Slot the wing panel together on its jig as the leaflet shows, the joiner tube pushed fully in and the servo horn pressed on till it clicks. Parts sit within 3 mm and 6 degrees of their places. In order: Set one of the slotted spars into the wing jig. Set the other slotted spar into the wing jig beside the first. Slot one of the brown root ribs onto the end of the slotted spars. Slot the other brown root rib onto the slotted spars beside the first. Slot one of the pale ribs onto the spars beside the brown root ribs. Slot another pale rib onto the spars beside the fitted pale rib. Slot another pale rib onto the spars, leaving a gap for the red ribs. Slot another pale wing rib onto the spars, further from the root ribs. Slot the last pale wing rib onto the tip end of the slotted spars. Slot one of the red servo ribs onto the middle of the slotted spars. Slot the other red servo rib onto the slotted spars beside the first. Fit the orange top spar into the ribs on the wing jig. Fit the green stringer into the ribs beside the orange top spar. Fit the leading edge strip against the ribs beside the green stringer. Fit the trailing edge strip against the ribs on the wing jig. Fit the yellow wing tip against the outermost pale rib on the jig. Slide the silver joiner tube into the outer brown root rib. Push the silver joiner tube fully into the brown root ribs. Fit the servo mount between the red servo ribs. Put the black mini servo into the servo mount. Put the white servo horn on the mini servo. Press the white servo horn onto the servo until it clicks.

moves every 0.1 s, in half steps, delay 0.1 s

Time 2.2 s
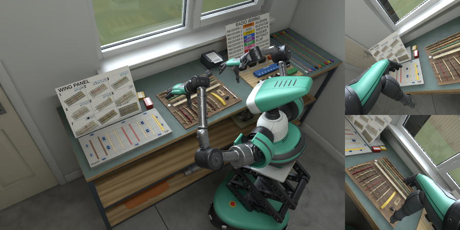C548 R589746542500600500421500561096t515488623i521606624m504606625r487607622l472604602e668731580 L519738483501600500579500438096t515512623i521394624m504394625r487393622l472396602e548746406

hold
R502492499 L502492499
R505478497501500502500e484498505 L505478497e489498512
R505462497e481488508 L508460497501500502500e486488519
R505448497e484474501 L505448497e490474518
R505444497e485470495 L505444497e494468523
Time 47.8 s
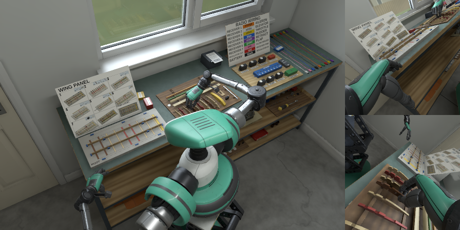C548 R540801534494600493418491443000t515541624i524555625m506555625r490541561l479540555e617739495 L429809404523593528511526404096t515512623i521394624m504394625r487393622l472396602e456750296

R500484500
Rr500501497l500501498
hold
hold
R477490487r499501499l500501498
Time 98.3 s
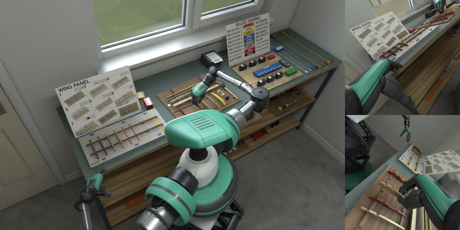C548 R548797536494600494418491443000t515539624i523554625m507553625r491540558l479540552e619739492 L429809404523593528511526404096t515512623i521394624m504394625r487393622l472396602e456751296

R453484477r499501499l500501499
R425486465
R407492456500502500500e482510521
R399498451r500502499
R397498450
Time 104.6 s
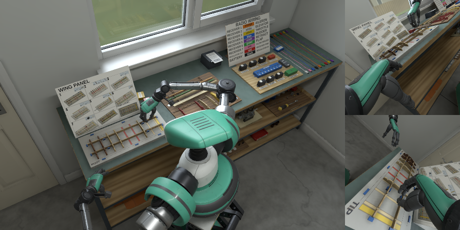C548 R478792500494600499417494444012t515533624i523560625m506561626r490540566l479539560e583747515 L429809404523593528511526404096t515512623i521394624m504394625r487393622l472396602e456751296

R599500550498500499500
R599500550
R599500550
R599500550498500499500e559488460
R599500550e553496459
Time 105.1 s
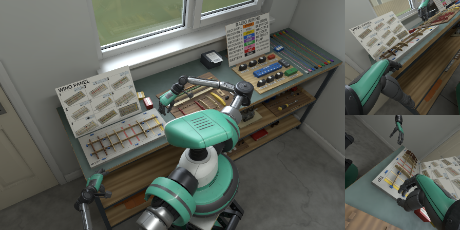C548 R503792514493600497417493444012t515533624i523560625m506561626r490540566l479539560e604742506 L429809404523593528511526404096t515512623i521394624m504394625r487393622l472396602e456751296

R599500550
R599500550497498497500
R599500550m500499500
R598500552
R599500550
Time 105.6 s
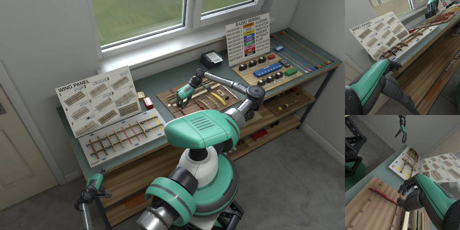C548 R528792527493600495418492444012t515533624i523560625m506561626r490540566l479539560e615740496 L429809404523593528511526404096t515512623i521394624m504394625r487393622l472396602e456751296

R597500550498500499500
R595504549
R591512548499500497500
R576518538499500497500
R551522525
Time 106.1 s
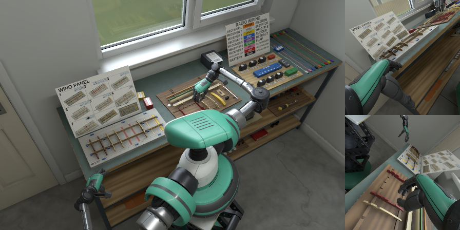C548 R555794542493600494418491444012t515533624i523560625m506560626r490540566l479539560e619739492 L429809404523593528511526404096t515512623i521394624m504394625r487393622l472396602e456751296

R525522513
R511518506
R503510503
hold
hold
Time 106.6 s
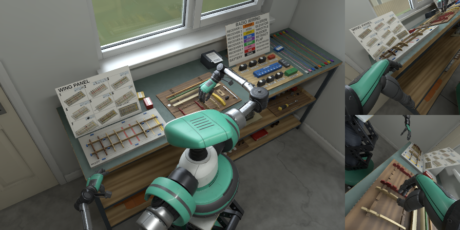C548 R560798545494600494418491444012t515533624i523560625m506560626r490540566l479539560e619740493 L429809404523593528511526404096t515512623i521394624m504394625r487393622l472396602e456751296

hold
hold
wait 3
R501516498500498500500
R503532499
R503536499500498500500
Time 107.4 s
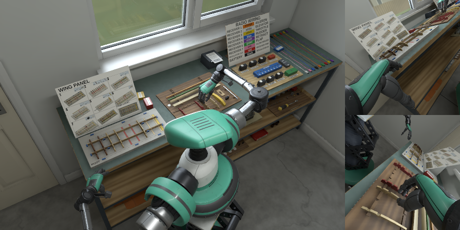C548 R560800545494600494418492443012t515533624i523560625m506560626r490540566l479539560e618740493 L429809404523593528511526404096t515512623i521394624m504394625r487393622l472396602e456751296

R500526500t500502500i500497500m500497500
R498512499t500504500i500495500m500494500
Ri500495500
R499500497t500504501i500495500m500494500
Rt500504501i500495500m500495500
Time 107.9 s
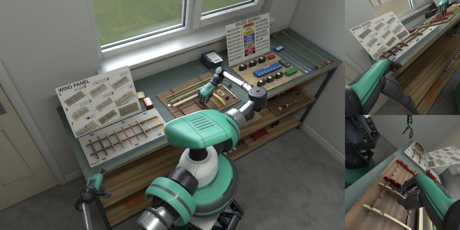C548 R560805545494600494418491443004t515537624i523555626m506555626r490540566l479539560e618740494 L429809404523593528511526404096t515512623i521394624m504394625r487393622l472396602e456751296

Rt500501500m500499499
Rt501506497i499497499m500497498r500500499l500500499
Rt501513494i499496497m499495496r500500497l500500497
R502496501t502517493i498494496m499493496l501500497
R500478500r500500497
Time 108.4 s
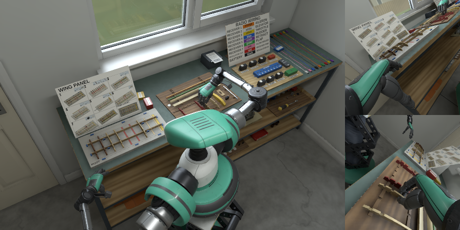C548 R560805545494600494418492443000t515538624i524553625m506553625r490540564l478539558e618740494 L429809404523593528511526404096t515512623i521394624m504394625r487393622l472396602e456751296

R500460500t502514495i498493498m500492497r500500497l501501497
R500460500i499493498
R500470500i499492497r500500497e503506499
R500484500t501514495r500500497l500500498
hold
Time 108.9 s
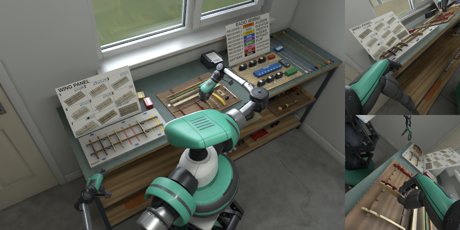C548 R560797545494600494419492443000t516538624i524553625m507552626r491540560l479540554e619740493 L429809404523593528511526404096t515512623i521394624m504394625r487393622l472396602e456751296

hold
Rt501515495m498493496r499501498l500501498
R496498499
R480490491
R459482479r500501499l500501499
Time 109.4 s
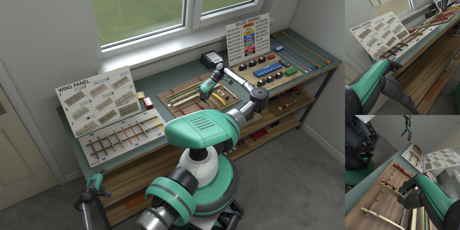C548 R559796544494600494418492443000t515538624i524553625m506552625r490541557l478541552e619740493 L429809404523593528511526404096t515512623i521394624m504394625r487393622l472396602e456751296

R433484468
R414492456
R404498453499500502500r500502499
R404500453
R406500454
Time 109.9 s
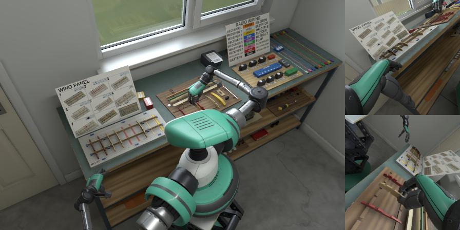C548 R538794533494600494419492443000t515538624i524553625m506552625r490543556l478542551e617740495 L429809404523593528511526404096t515512623i521394624m504394625r487393622l472396602e456751296

R405498451499502502500
R405498451
R405500451
R404500453
R404500453
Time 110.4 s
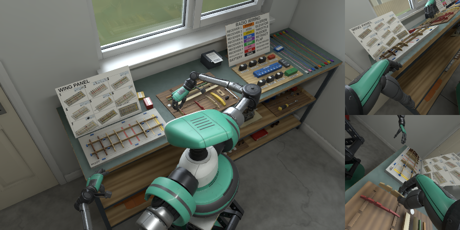C548 R516794521494600493418491443000t515538624i524553625m506552625r490543556l478542551e611741501 L429809404523593528511526404096t515512623i521394624m504394625r487393622l472396602e456751296

R405498451
R405498451499502502500
R407498452
R406500454
R410502455
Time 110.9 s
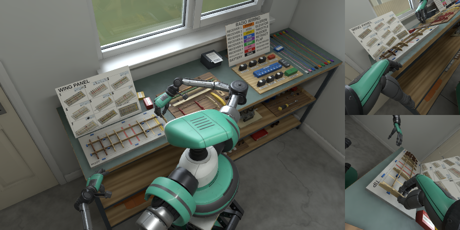C548 R491794507494600493418491444000t515538624i524553625m506552625r490543556l478542551e596744510 L429809404523593528511526404096t515512623i521394624m504394625r487393622l472396602e456751296

R419506458
R442508471e456502516
R464508483e471500509
R482506491e488500504
R493508495499500502500
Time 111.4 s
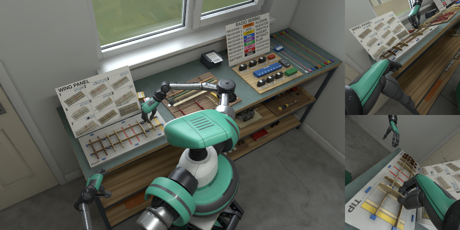C548 R475796499494600493418491444000t515538624i524553625m506552625r490543556l478542551e581747515 L429809404523593528511526404096t515512623i521394624m504394625r487393622l472396602e456751296

hold
hold
hold
hold
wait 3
R501506498504504501500
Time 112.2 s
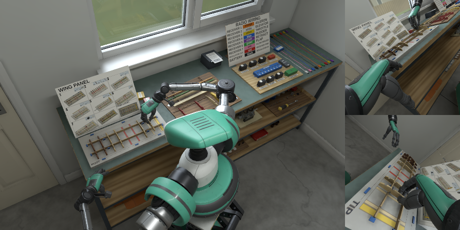C548 R475797499493600493418490444000t515538624i524553625m506552625r490543556l478542551e580747515 L429809404523593528511526404096t515512623i521394624m504394625r487393622l472396602e456751296

R499512496508506503500
R499518496
R501520498
R500520500
R500516500
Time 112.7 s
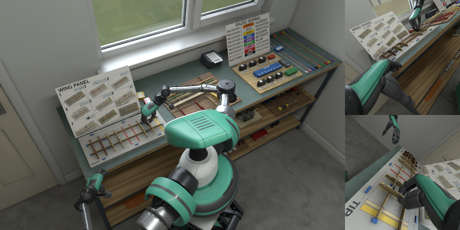C548 R475801498492600496416491446000t515538624i524553625m506552625r490543556l478542551e581748515 L429809404523593528511526404096t515512623i521394624m504394625r487393622l472396602e456751296

hold
R500502500502500501500
hold
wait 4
Rt500508498i499496499m500497499
Rt500499500i500499500m500499500
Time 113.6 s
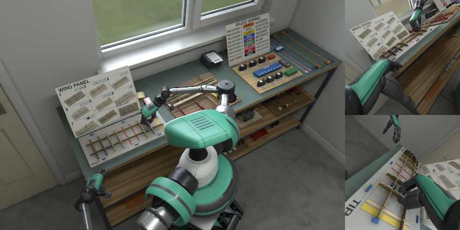C548 R475803498492600497416491446000t515538624i524553625m506552625r490543556l478542551e581748515 L429809404523593528511526404096t515512623i521394624m504394625r487393622l472396602e456751296

Ri500501500m500501500
Rt500499500i500502500m500502500
Rt500499500i500503500m500503500
Rt500498500i500503500m500503500
Rt500496500i500503500m500503500
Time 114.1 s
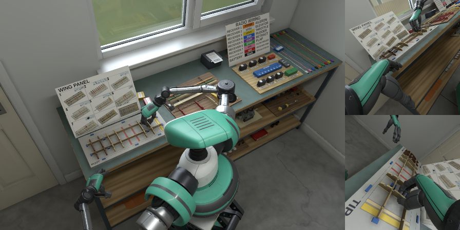C548 R475803498492600497416491446005t515536625i524555625m506555626r490543556l478542551e581748515 L429809404523593528511526404096t515512623i521394624m504394625r487393622l472396602e456751296

Rt500497500i500504500m500505500r500499502l500499501
Rt500499500r500496503l501497503
Rr500499505l501498505
Rr500499504
Rr500501505l500500502
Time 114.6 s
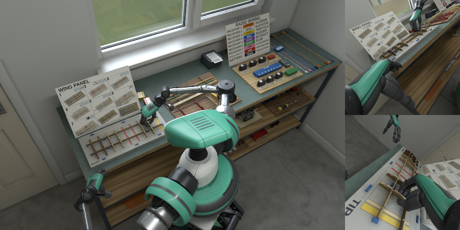C548 R475803498492600497416491446012t515533624i524560625m506560626r490541560l479539554e581748515 L429809404523593528511526404096t515512623i521394624m504394625r487393622l472396602e456751296

Rr500499505l500500503
hold
R500494500r500500502l500500503
R500484500r500500501
R508470503
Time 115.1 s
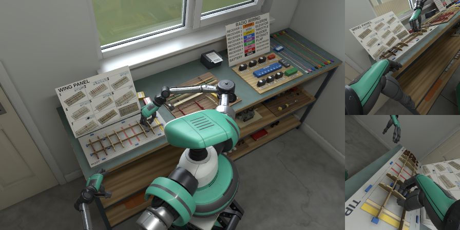C548 R475802498492600497416491446012t515533624i524560625m506560626r490540565l478539558e581748515 L429809404523593528511526404096t515512623i521394624m504394625r487393622l472396602e456751296

R520456509
R545456522
R571466538498500499500
R593480548
R600492553
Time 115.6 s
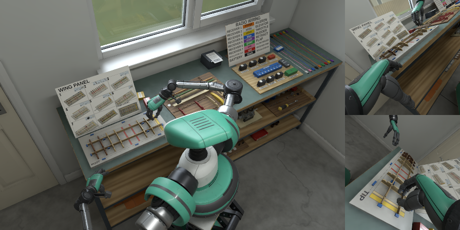C548 R488792506491600497416491446012t515533624i524560625m506561626r490540566l478539559e594745511 L429809404523593528511526404096t515512623i521394624m504394625r487393622l472396602e456751296

R600498553499498497500
R600502553
R600500553
R602500553
R602500553499498497500e540498465
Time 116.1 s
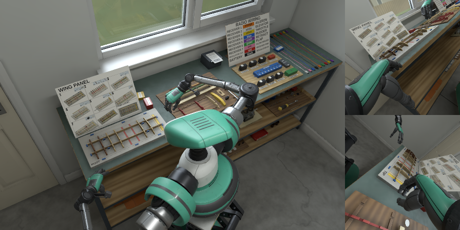C548 R511792519492600496417491445012t515533624i524560625m506561626r490540566l478539559e608742503 L429809404523593528511526404096t515512623i521394624m504394625r487393622l472396602e456751296

R600502553
R598500552499498497500
R600502553
R600500553499500497500
R600500553499500497500
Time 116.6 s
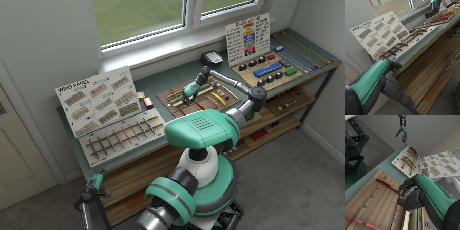C548 R537792534492600495417491444012t515533624i524560625m506561626r490540566l478539559e617741495 L429809404523593528511526404096t515512623i521394624m504394625r487393622l472396602e456751296

R600500553499498497500
R600500553
R598502552
R595508549499500497500
R579516541
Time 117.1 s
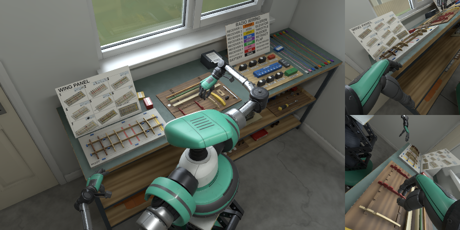C548 R563792548493600494418491444012t515533624i524560625m506561626r490540566l478539559e618740493 L429809404523593528511526404096t515512623i521394624m504394625r487393622l472396602e456751296

R551524529
R526524516
R511518506
R504510501
R502504501501498498500
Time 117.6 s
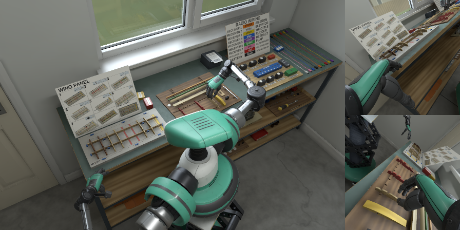C548 R573798554493600494418491444012t515533624i524560625m506561626r490540566l478539559e616741496 L429809404523593528511526404096t515512623i521394624m504394625r487393622l472396602e456751296

hold
hold
hold
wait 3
R499518502
R499534502
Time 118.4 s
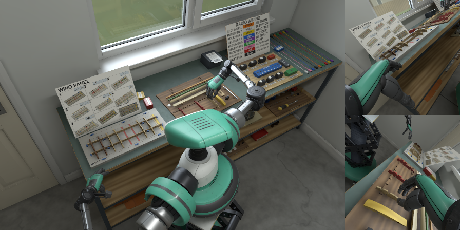C548 R573798554494600494418492443012t515533624i524560625m506561626r490540566l478539559e616741496 L429809404523593528511526404096t515512623i521394624m504394625r487393622l472396602e456751296

R500534500
R500524500t500503500i500497500m501496500
R501514498t500505500i500495500m501494500
Rt500505500i500495500
Rt500505500i500494500m500494499
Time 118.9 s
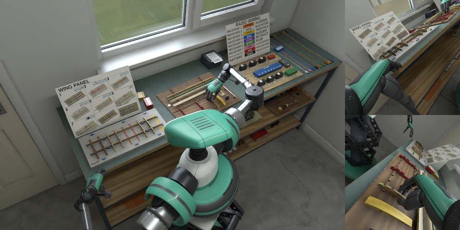C548 R573805554494600494418492443007t515536625i524558626m507558626r490540566l478539559e615741497 L429809404523593528511526404096t515512623i521394624m504394625r487393622l472396602e456751296

Rt500505500i500494500m500495499
Rt500504499i499498499m499497499
R500500500t501510496i498497498m499496498r500500498l501500499
Rt502516493i497494496m499493496r500500497l501500497
R500496500t502516493
